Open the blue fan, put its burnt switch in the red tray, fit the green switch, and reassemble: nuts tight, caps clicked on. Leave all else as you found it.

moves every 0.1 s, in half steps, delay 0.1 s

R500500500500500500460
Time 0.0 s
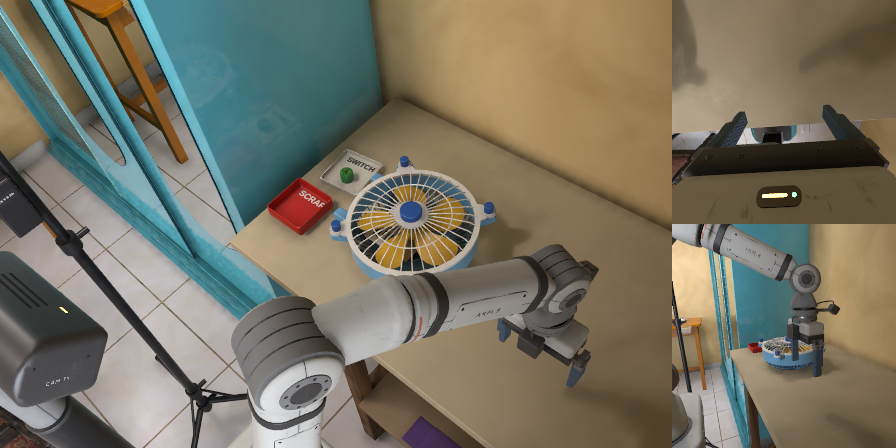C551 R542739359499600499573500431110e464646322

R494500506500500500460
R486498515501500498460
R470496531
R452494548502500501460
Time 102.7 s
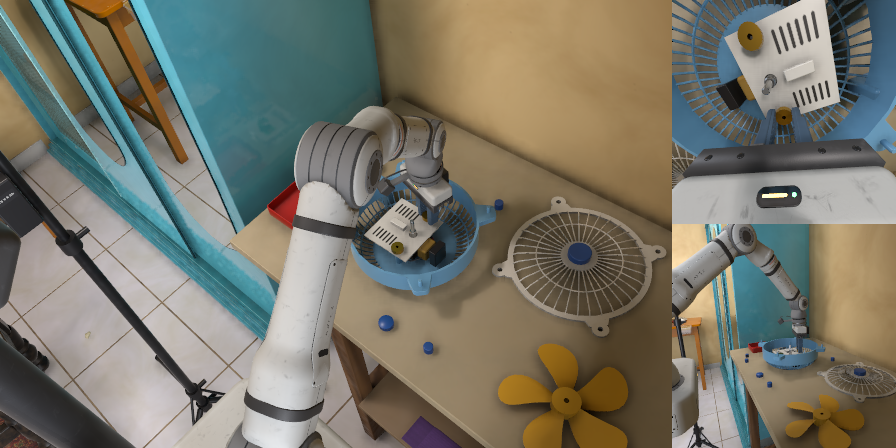C551 R506763453500600500442500581022e477645386

R500498500501478498500
hold
hold
hold
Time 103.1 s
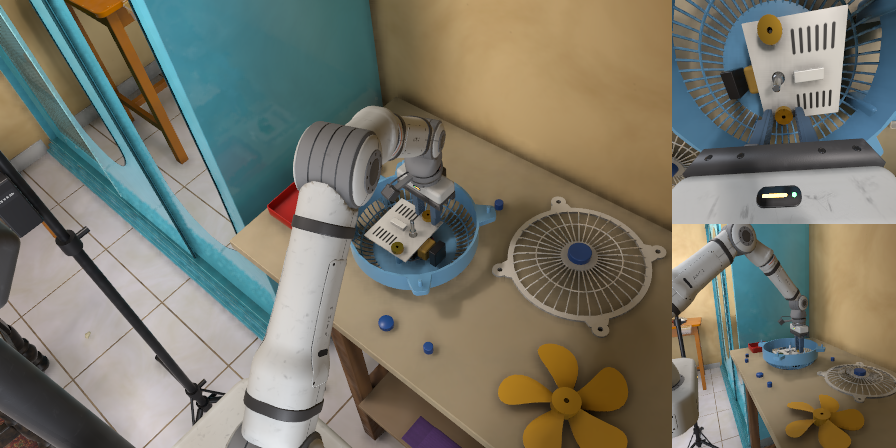C551 R506763453500600500431500572032e477645386

hold
R500500500499530502500
R500500500501560503500
R500500500502584501500
R500500500500596500500
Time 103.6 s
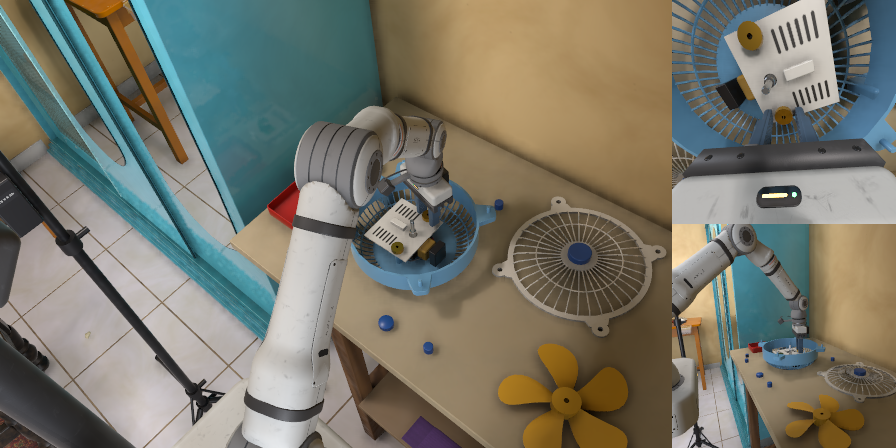C551 R507763453500600501454499589032e477645386

R498500499499602502500
R500500500499604502500
R501498498500604500500
R500500500500604500500
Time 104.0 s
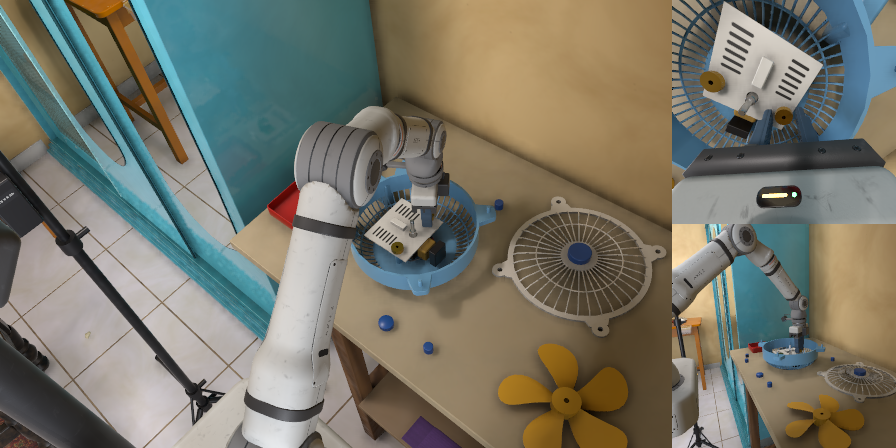C551 R507763453500600500526500597032e477645386

R500500500500604500500
R500500500499604502500
R500498500501604503500
R500500500502604501500
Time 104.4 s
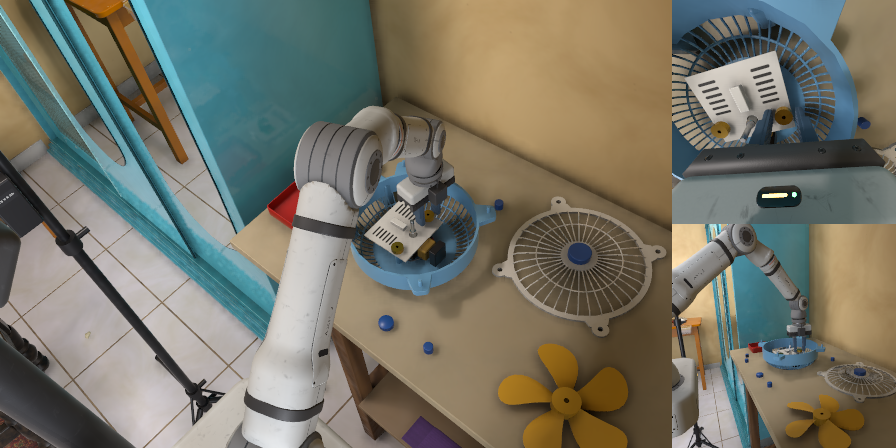C551 R506763453500600500585500553032e477645387

R500500500500604500500
R498500499499604502500
R498498499499604502500
R501498498500604500500
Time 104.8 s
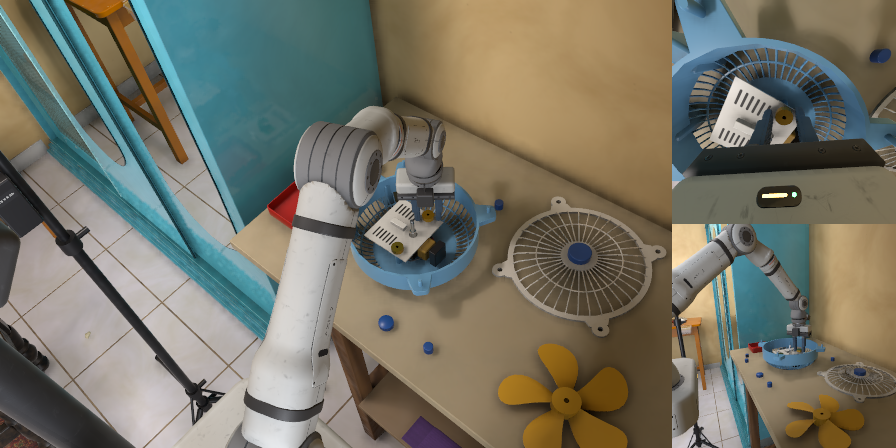C551 R506763453500600500598500480032e477645386

R500498500500604500500
R500500500502604501500
R500500500502604501500
R500500500501602503500
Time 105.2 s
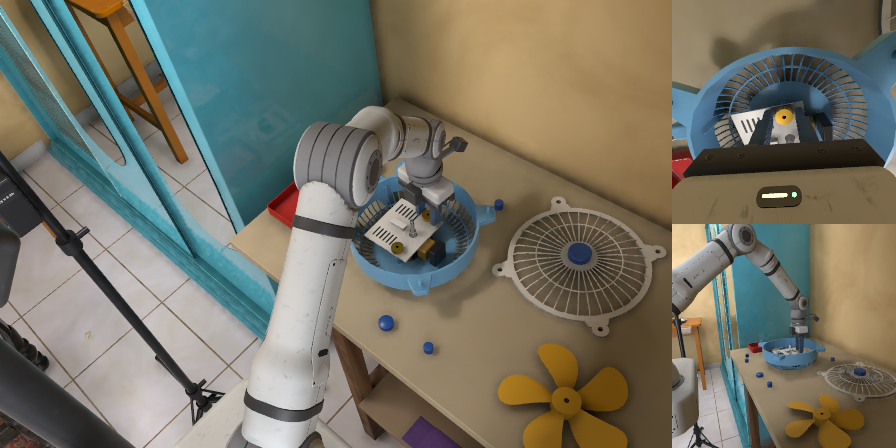C551 R507763453500600500558500418032e477645386

R500500500499590502500
R500500500500574500500
R500500500500544500500
R498498499500518500500
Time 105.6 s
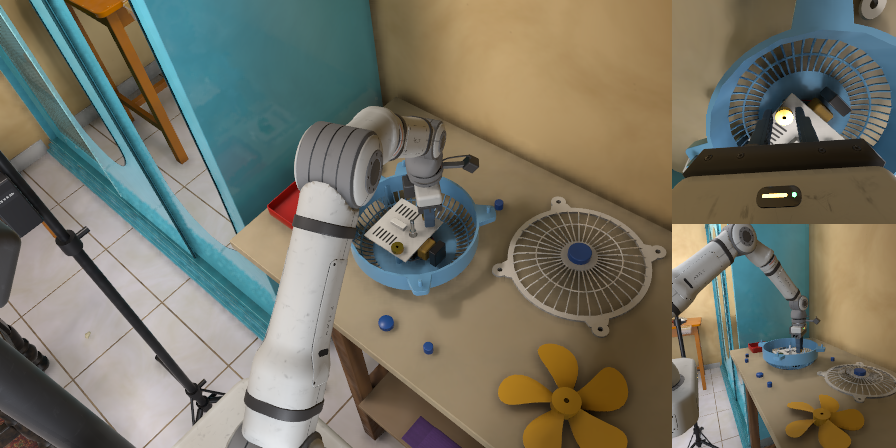C551 R507763453500600500501500400032e477645386

hold
R500500500500500500468
R500500500
hold
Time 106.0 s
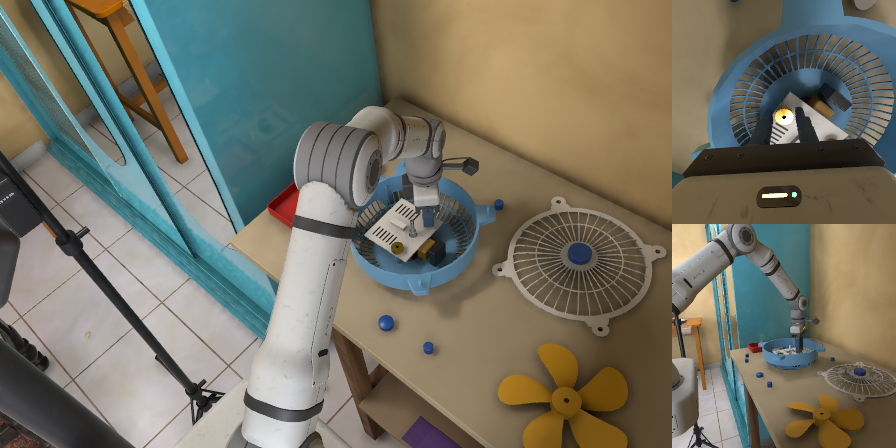C551 R506763453500600500497500400029e477645386

hold
hold
hold
R500498500500470500500
R500498500500440500500
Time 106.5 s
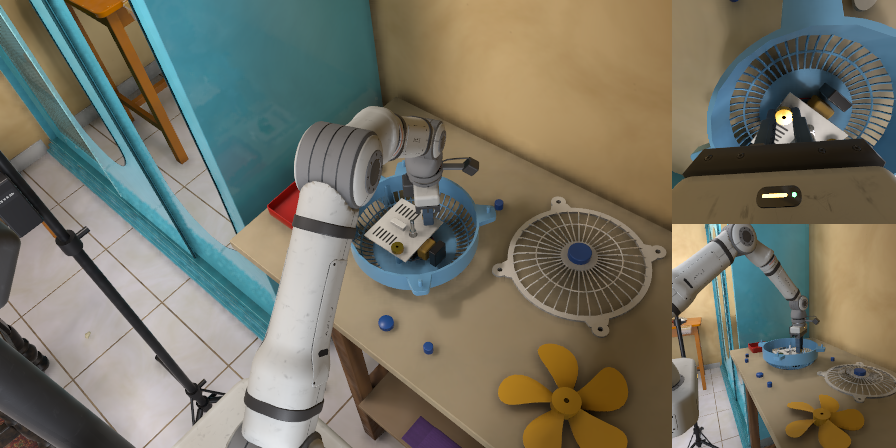C551 R507763453500600500498500400022e477645387

R500498500501418498500
R500498500501406498500
R500498500501400498500
R500498500501400498500
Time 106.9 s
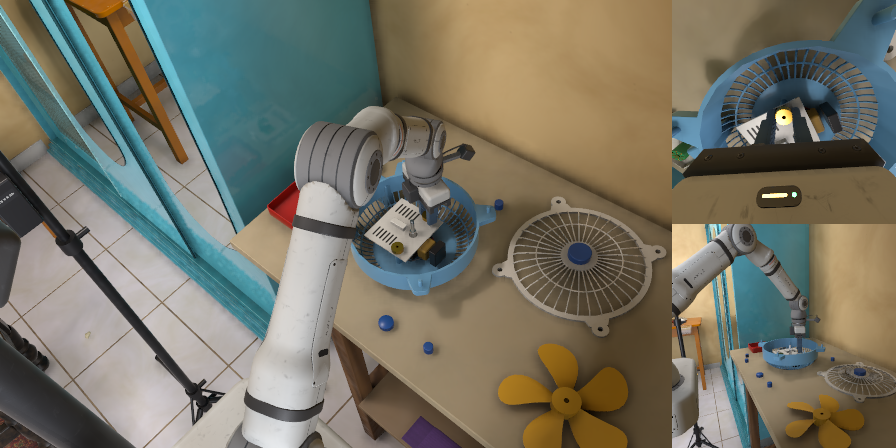C551 R506763453500600500550500413022e477645386

R500498500501400498500
R500498500501400498500
R500498500501400498500
R500498500501398498500
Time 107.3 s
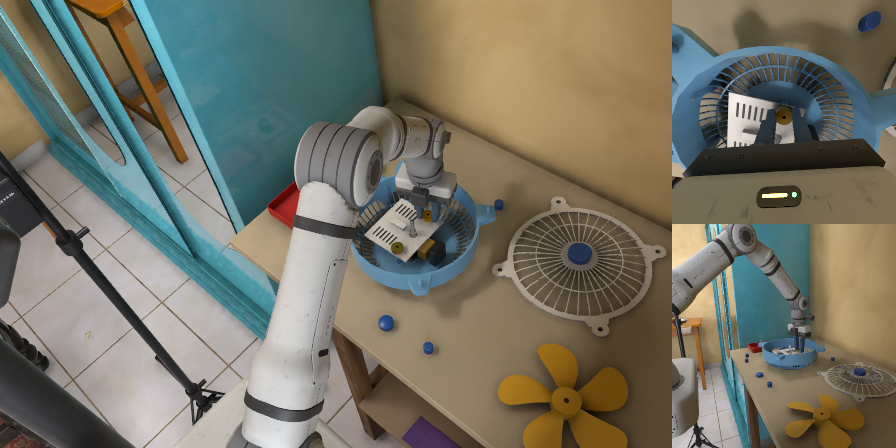C551 R506763453500600500595500468022e477645386

R500498500501398498500
R500498500501400498500
R500498500501400498500
R500498500502398497500
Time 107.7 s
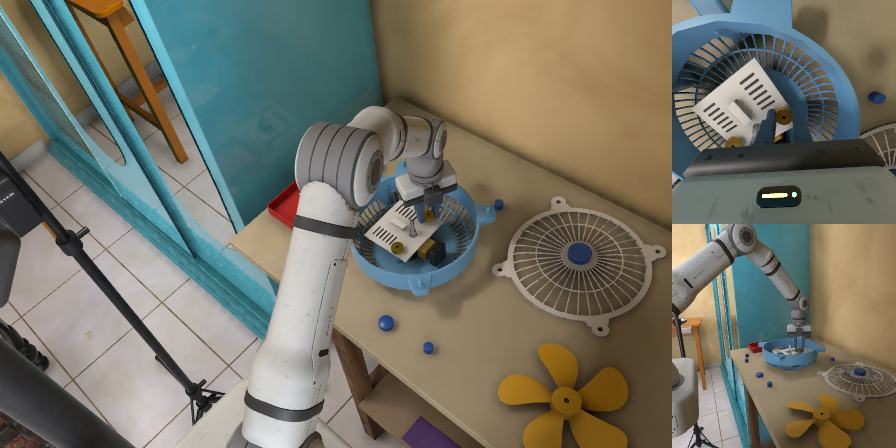C551 R506763453499600500592501540022e478645387

R500498500502398497500
R500498500501400498500
R500498500501406498500
R500498500501414498500
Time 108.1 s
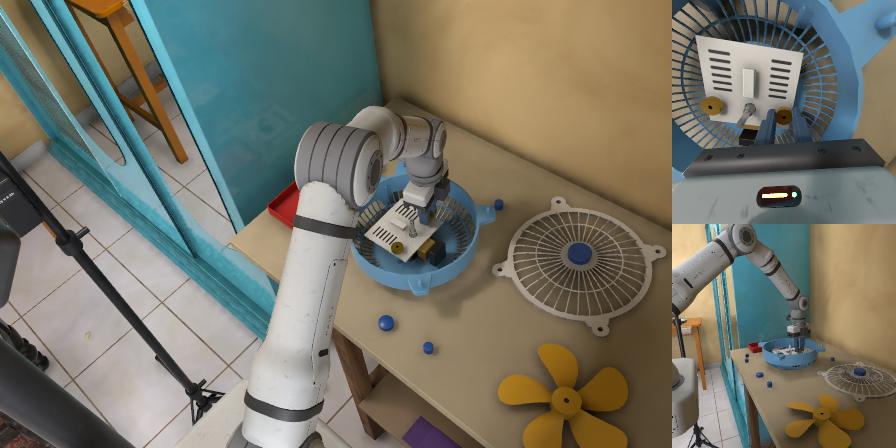C551 R506763453499600500542500591022e477645386

R500500500501436498500
R500500500500460500500
R500496500500480500500
R500494500
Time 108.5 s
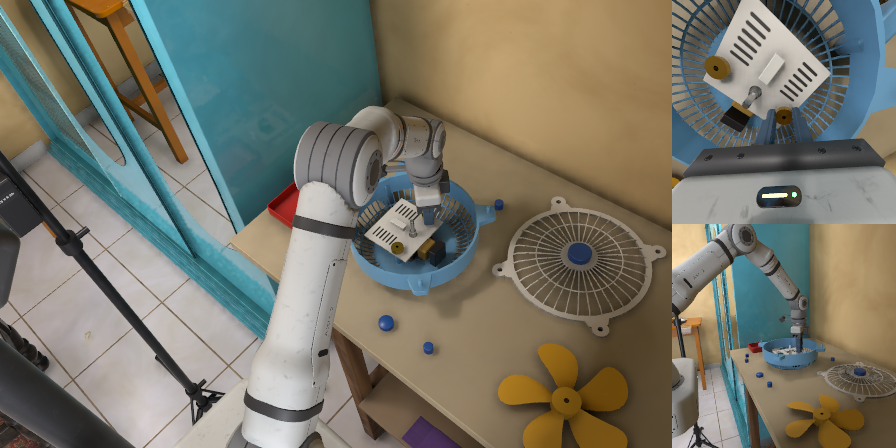C551 R506763453500600500495500600022e477645386

R500494500
hold
hold
hold
R498486499
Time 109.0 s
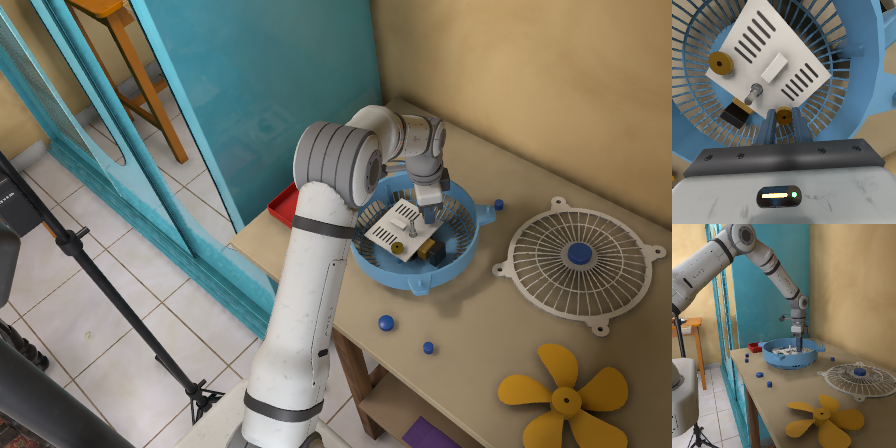C551 R507762453500600500492500600022e477645386

R498468499
R499444497
R498430496500504500500
R489436484500524500500
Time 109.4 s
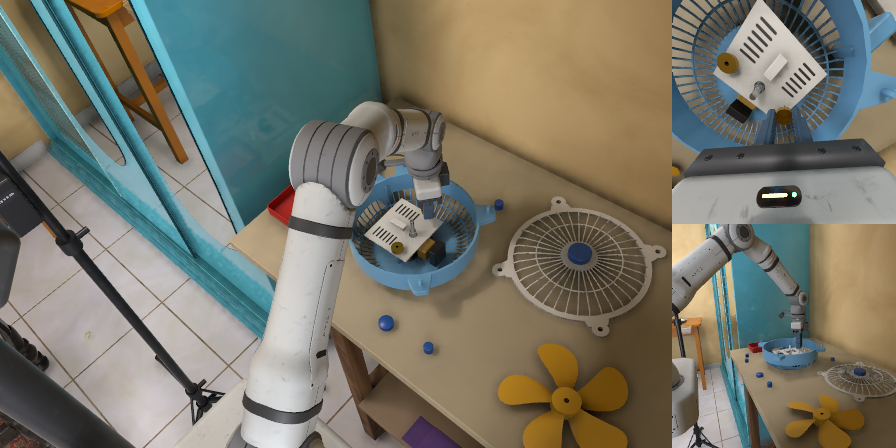C551 R506756453500600500492500600022e476642384

R473454467500548500500
R462476451499570502500
R454488441499584502500
R451496438499592502500
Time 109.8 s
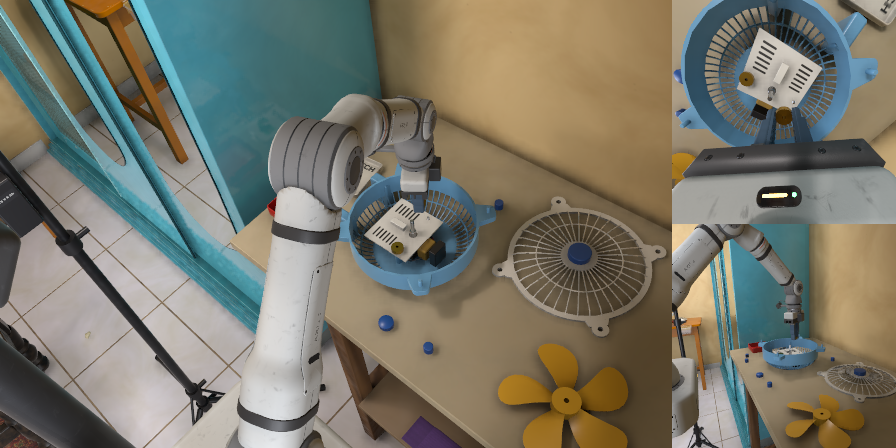C551 R502746447500600501523499597022e472633376

R450498439499592502500
R450500439499592502500
R450500439499592502500
R451500438500592500500
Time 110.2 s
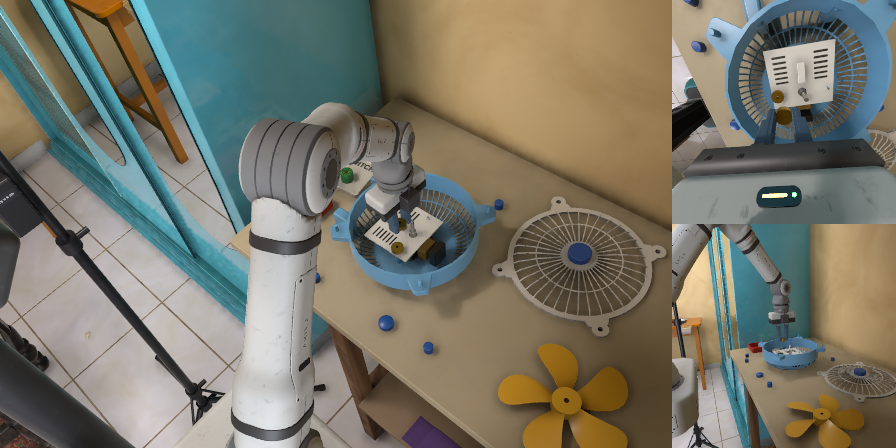C551 R491745434500600500578500562022e466625368

R451500438500592500500
R451504438499592502500
R450512439501592503500
R450532439501592503500
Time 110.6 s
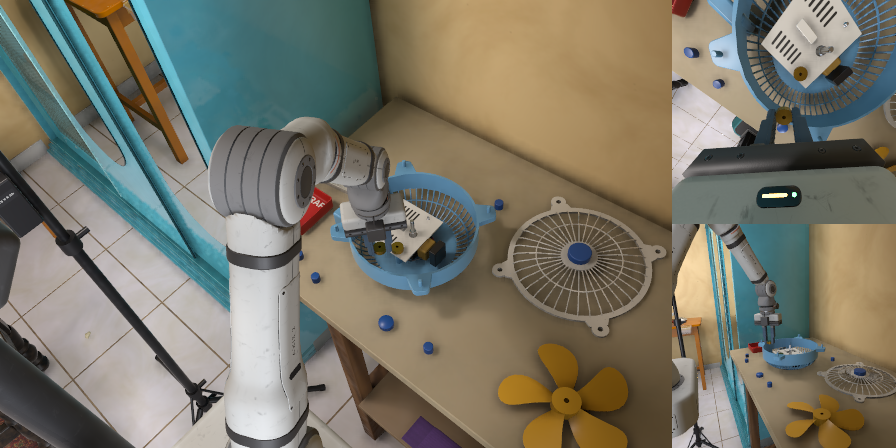C551 R480746421500600500600500500022e461619360

R454552441499588502500
R463578454499572502500
R473594467499552502500
R484592481500530500500
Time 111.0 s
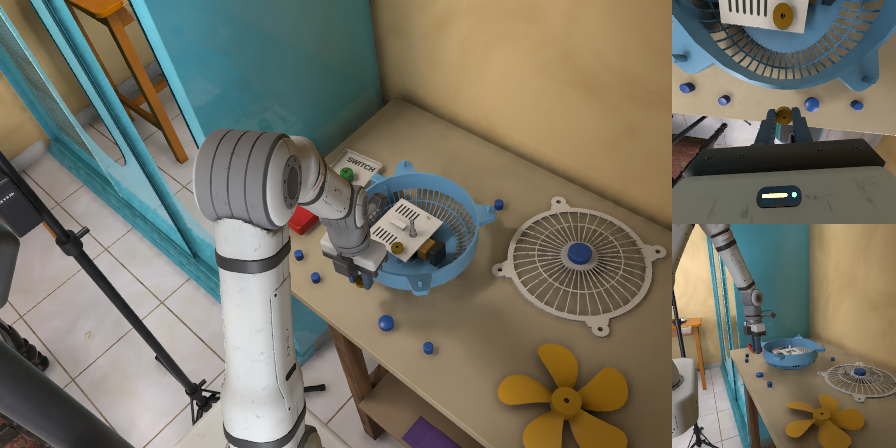C551 R471756409500600500582500443022e458619361

R494576491500514500500
R498552496
R500532500500502500500
R500514500
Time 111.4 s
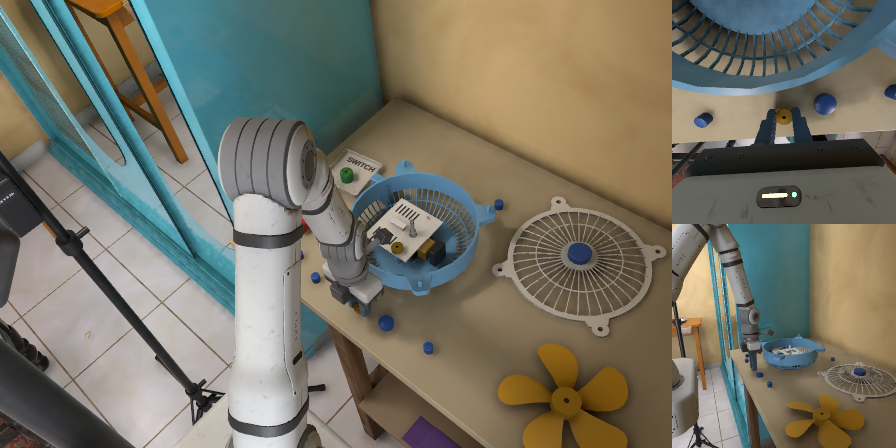C551 R469773407500600500573500432022e460627373

hold
hold
R500502500500500500515
hold
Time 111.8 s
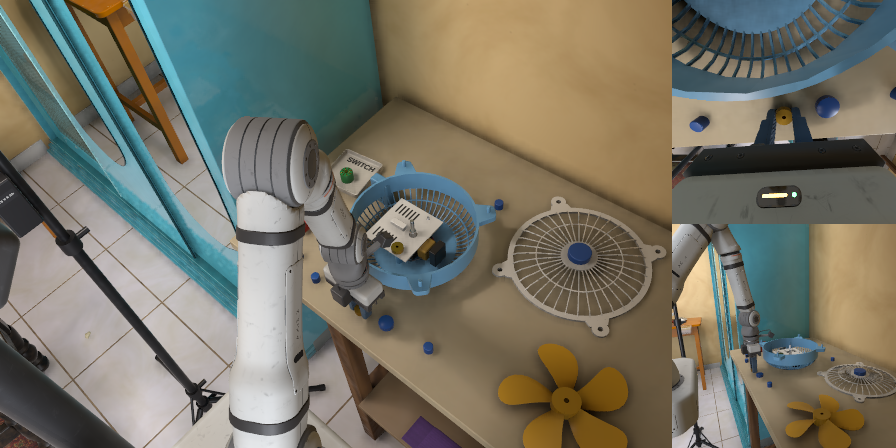C551 R469774407500600500573500431022e460628375

hold
hold
hold
hold
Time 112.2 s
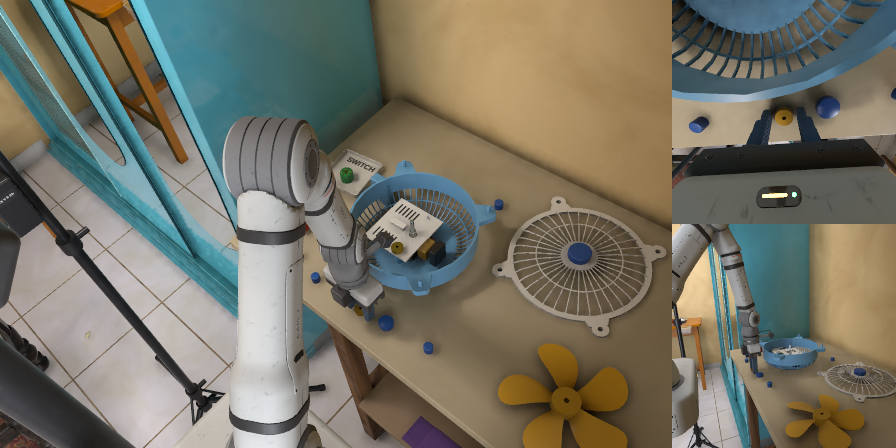C551 R469774407500600500573500431037e461629375

R500492500
R500480500
R500456500500502500500
R502428501500506500500
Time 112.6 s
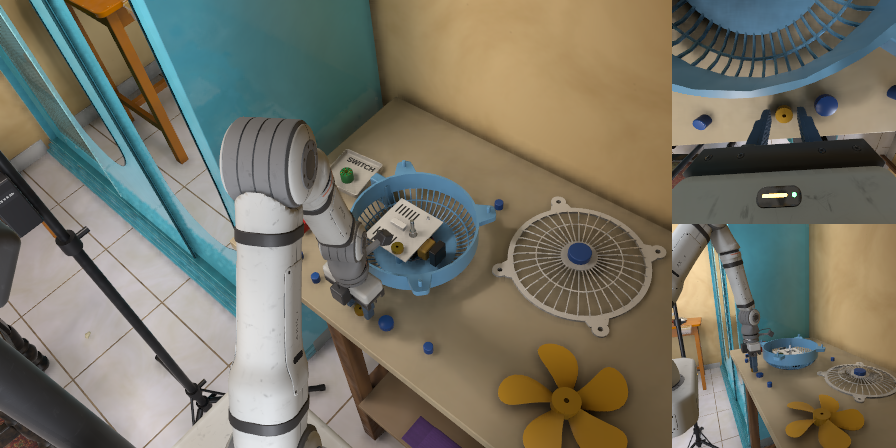C551 R469772407500600500573500431037e460627373

R508410510500520500500
R515402521502544501500
R524416533502566501500
R529440541499580502500
